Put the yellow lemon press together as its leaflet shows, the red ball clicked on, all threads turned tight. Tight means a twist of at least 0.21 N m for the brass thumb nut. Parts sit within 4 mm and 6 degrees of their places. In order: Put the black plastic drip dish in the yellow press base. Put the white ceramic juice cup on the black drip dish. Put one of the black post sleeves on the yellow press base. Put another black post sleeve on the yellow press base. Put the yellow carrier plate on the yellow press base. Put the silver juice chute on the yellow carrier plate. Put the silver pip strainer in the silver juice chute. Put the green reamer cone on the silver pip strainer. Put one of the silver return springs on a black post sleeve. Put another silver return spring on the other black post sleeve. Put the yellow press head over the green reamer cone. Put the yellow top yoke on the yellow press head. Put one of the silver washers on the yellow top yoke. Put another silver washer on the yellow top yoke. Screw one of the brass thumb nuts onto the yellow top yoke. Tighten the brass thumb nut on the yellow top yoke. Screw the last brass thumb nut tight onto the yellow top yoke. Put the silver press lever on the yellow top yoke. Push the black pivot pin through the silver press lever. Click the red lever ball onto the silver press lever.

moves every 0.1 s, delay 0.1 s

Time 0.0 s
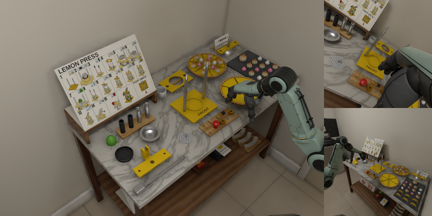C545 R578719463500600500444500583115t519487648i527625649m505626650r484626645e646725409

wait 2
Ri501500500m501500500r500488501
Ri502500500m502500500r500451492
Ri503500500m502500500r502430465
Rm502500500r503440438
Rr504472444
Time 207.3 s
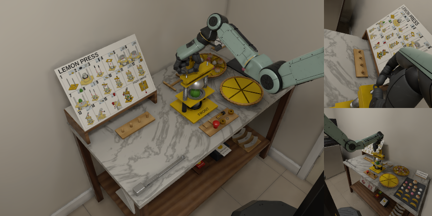C545 R526715517501600495400501493001t522542629i524570631m508554576r486552567e601670455

hold
hold
hold
R501502501500500501500
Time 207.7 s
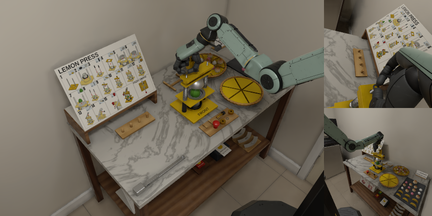C545 R526715517500600495400500494001t522542629i524570631m508554576r486552567e601670455

R501503501
R501504500500500501500
R500504500
R500505500
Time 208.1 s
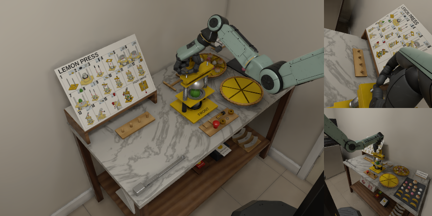C545 R527717518499600495400499494001t522542629i524570631m508554576r486552567e602671455

R500504500
R500504500
R500504500
R500503499
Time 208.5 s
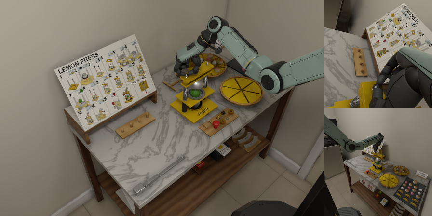C545 R527719518499600495400499494001t522542629i524570631m508554576r486552567e602671455

R500503499
R500503499
R500503500
hold
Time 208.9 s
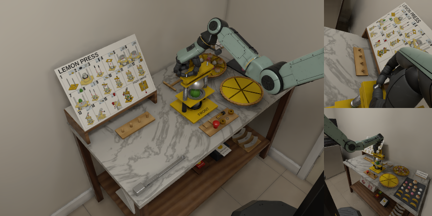C545 R527720518499600495400499494001t522542629i524570631m508554576r486552567e602671454

hold
hold
Rt500502499i500497498
Rt500501500i500499500
Rt500499500i500501500
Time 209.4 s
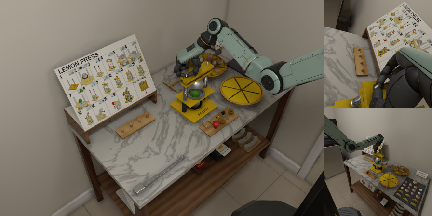C545 R527720518499600495400499494001t522542629i524570631m508554576r486552567e602671455

Rt500499500
Rt500498500i500502500
Rt500496500i499504500m500499505r500498504
Rm500500507r500497508
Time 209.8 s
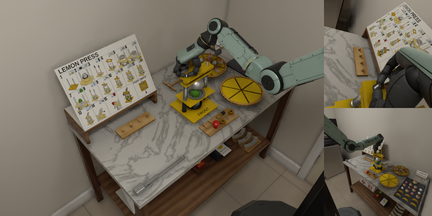C545 R527720518499600495400499494004t522540629i524572631m508554577r486552568e602671454

Rm500500507r500497509
Rm500500507r500498507
Rm500499506r500499505
Rm500499505r500500503
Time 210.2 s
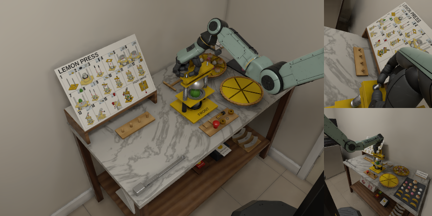C545 R527720518499600495400499494007t522538629i524574631m508553587r486548578e602671454

hold
hold
R500494500
R502487499t500501500i500499500
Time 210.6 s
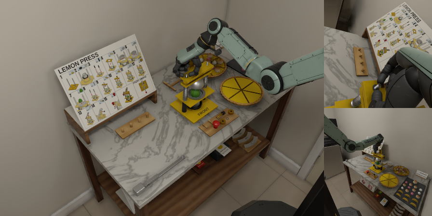C545 R527718518499600495400499494007t522538629i524574631m508552589r486548579e602671455

R510485495500500502500
R521488490500500504500t500501500
R533501485499500506500
R541515482499500507500
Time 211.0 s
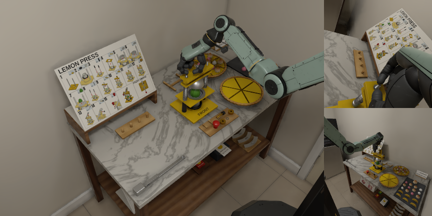C545 R535715514493600496400493494005t522539629i524574631m508552589r486548579e609677449

R543525482499500506500
R541529484498500503500
R536534488498500498500
R532539491499500494500
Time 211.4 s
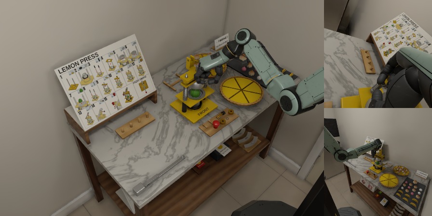C545 R552727507489599494401488494005t522539629i524574631m508552589r486548579e620685438

R528542494499499491500
R525543496498499490500
R524544498498500491500
R525544499498500493500
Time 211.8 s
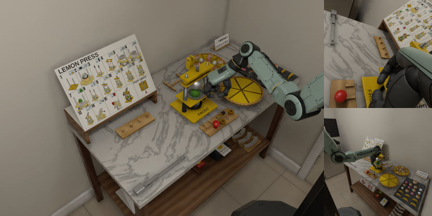C545 R564746505501600492400501494005t522539629i524574631m508552589r486548579e622686436

R526543499497499497500
R527542500497500499500
R525538500498501501500
R521532500498500502500
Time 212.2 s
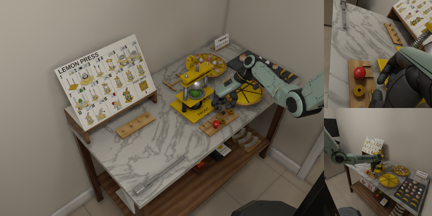C545 R576765504503599487400502493005t522539629i524574631m508552589r486548579e625685439

R516523500498500502500
R510515500
R505507500
R502501500500500500500
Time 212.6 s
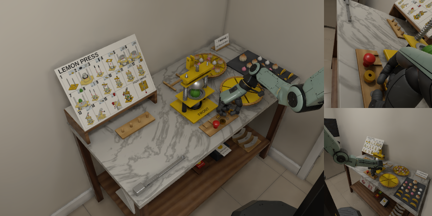C545 R581772504501599485400500493005t522539629i524574631m508552589r486548579e626683442

hold
hold
R499507501
R499513501
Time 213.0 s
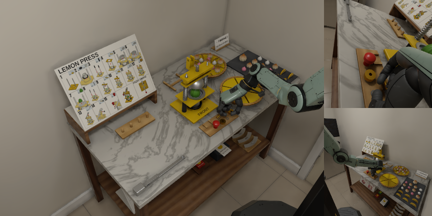C545 R581773504501599484400500493005t522539629i524574631m508552589r486548579e626683443

R499514501
R499512500
R500507500
hold
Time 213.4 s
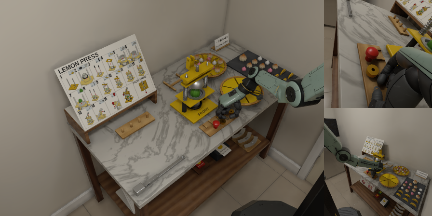C545 R580778505501599484400500493005t522539629i524574631m508552589r486548579e625681447

R500500500
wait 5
Rt500501500i500498500
R500501500t500504500i501494500
hold
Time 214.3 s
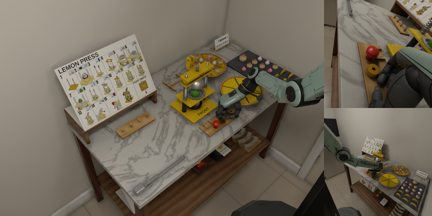C545 R580778505501599484400500493004t522539629i524573631m508552589r486548579e625681447

R500500500t500504500i501494500
Rt500500499i500498499
Rt500502498i500497497m500500499r500500499
Rt501505497i501495496m500500496r500500496
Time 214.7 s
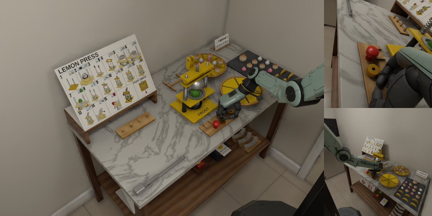C545 R580779505501599484400500493001t522540629i524569631m508552589r486548579e625681447

hold
Rm500500496r500500496
Rm500500496r500500497
Rm500500496r500500497
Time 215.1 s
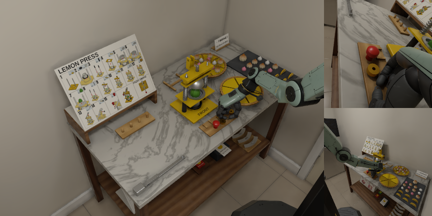C545 R580779505501599484400500493001t522540629i525569631m508553584r486549575e625681447

R500501500m500500496r500501497
hold
Rm500500496r500501497
R500500500
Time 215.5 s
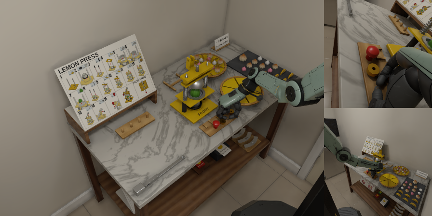C545 R580779505501599484400500493001t522540629i525569631m508553580r486549571e625681447

Rm500501497r500501497
hold
hold
R500495500m500501499r500501499
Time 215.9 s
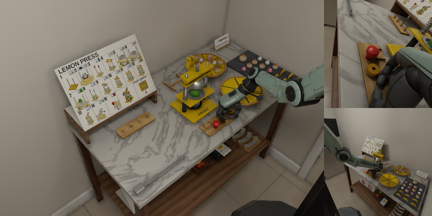C545 R580779505501599484400500493002t522540629i525569631m508554576r486551568e625681447

R500488500
R500480500
R499474500
R498465502500500501500
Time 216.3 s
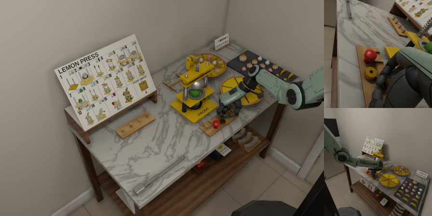C545 R580772505501599485400500493002t522540629i525569631m508554576r486551567e626684442

R497458504500501502500
R495452507499501503500
R494450507
R492450511499501502500
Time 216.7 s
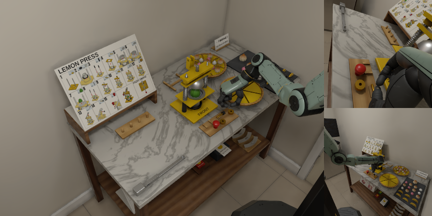C545 R579753507498599485400497495002t522540629i525569631m508554576r486551567e627685439

R489452514
R485454519499502501500
R482457523499502500500
R479461527499502499500
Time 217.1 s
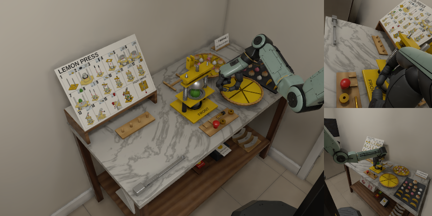C545 R573732514496599485400495497002t522540629i525569631m508554576r486551567e624681446

R476465530500503499500
R474469532500503498500
R473473533500504498500
R473480532500505498500
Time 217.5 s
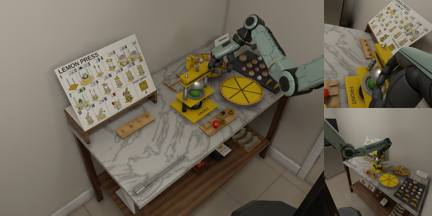C545 R563718527498599484400498501002t522540629i525569631m508554576r486551567e617671461

R476488528501506499500
R482497520501506500500
R489504512501505500500
R496505505501503500500
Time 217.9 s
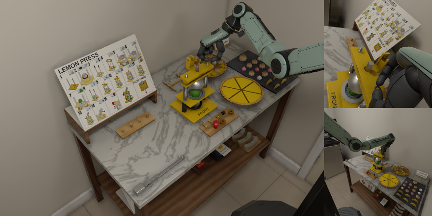C545 R553714539499599484401500510002t522540629i525569631m508554576r486551567e612664468

hold
hold
R500500499
hold
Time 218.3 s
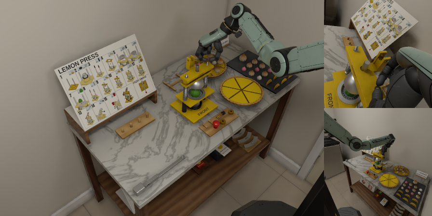C545 R553715539498599485401500511002t522540629i525569631m508554576r486551567e612664468

R499501501501500500500
R499502501502500500500
R500503501
R500504500
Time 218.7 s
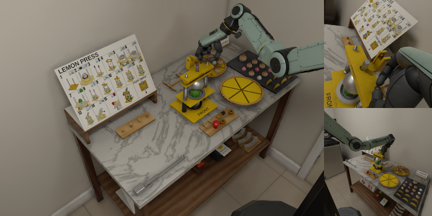C545 R553715539498599486401500511002t522540629i525569631m508554576r486551567e612664468

R500505500
R500505500
R500505500
R500504499
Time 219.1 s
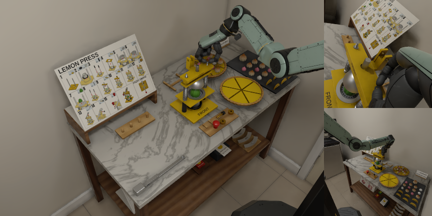C545 R553717539498599486401500511002t522540629i525569631m508554576r486551567e612664468

R500504499t500506497i500495499
R500504500
R500503500
R500503500
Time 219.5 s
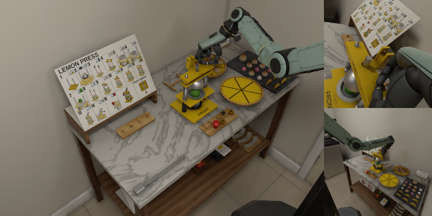C545 R553719539498599486401500511002t522541629i524569632m508554576r486551567e612664468

hold
hold
hold
Rt501503499i501497499
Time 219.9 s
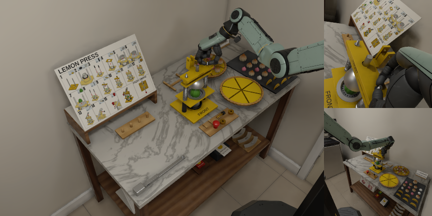C545 R553720539498599486401500511002t522541628i524569632m508554576r486551567e612665468

Rt500499500i500499500
Ri500501500
Rt500499500
Rt500499500i500502500
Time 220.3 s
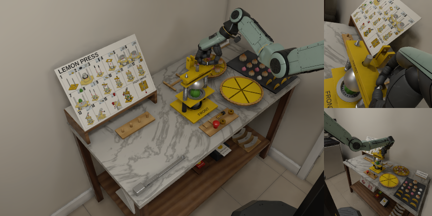C545 R553720539498599486401500511003t522540629i524569632m508554576r486551567e612665468

Rt500498500i500502500
Rt500496500i499504500
Rt500498500
hold
Rt500501500i500501500
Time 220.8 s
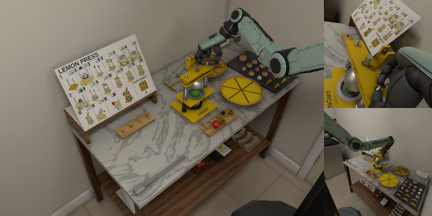C545 R553720539498599486401500511007t522538628i524574632m508554576r486551567e612665468

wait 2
R500494500
R500487499
R502477497i500501499m500499506r500498505
R504469494m500499507r500499506
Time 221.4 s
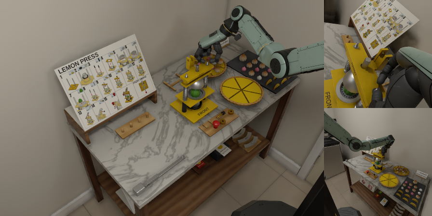C545 R553714539498599487401500511007t522538628i524574632m508554577r486551568e612665467

R508467490t500501500m500500507r500499506
R510470486m500500507r500499507
R508478488m500499506
R506486492m500499505r500499505
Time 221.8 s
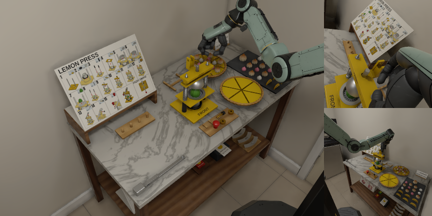C545 R556702534498599487401499511006t522539628i524575631m508553587r486549577e614668464

R503494496
hold
hold
R500499500
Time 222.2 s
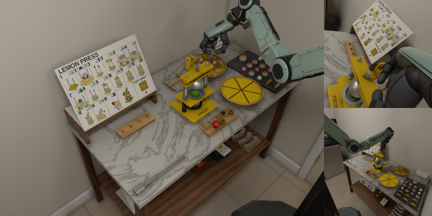C545 R557700533498599486401500511006t522539628i524575631m508553589r486549580e614668464

hold
hold
Rt500499502i499501502
Rt501492510i498511512
Rt500475519i496530519
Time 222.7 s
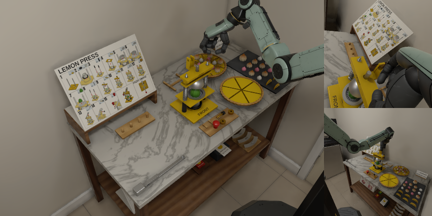C545 R557700533498599486401500511007t522538630i523576633m508553589r486549580e614668464

Rt502458517i496542514
Rt500462509i499535504
Rt498474501i500517499
Rt497489499i501508499
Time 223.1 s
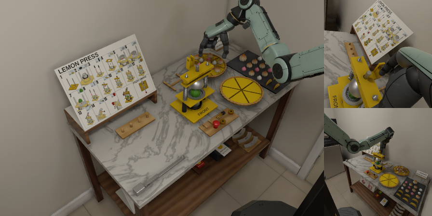C545 R557700533498599486401500511071t523496649i519620649m508553589r486549580e614668464

Rt497494499
hold
R501501499t499506501i500493502
R504504495t500510501i500491501
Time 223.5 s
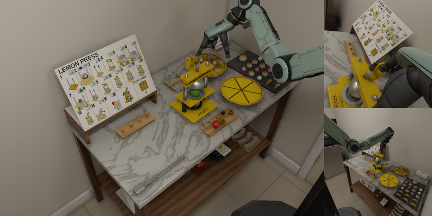C545 R557700533498599486401500511082t520487647i520623649m508553589r486549580e614668464

R509509490t500513501i500489500
R515515484i500494499
R519522479500501500500t500507500
R522529476501503500500i500497499
